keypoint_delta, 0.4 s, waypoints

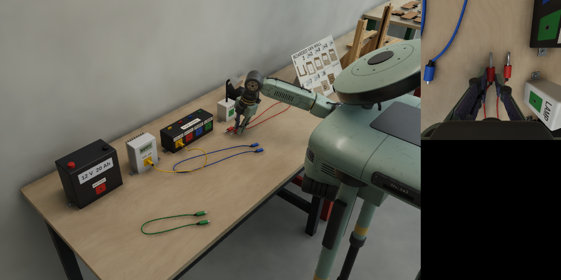R 118 912 1347, -20 97 11, -66 -22 72, 16. Base. Camera 1767, 0 59 81, 100 1 0

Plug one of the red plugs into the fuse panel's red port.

R461456445484494522518500507 B500500500
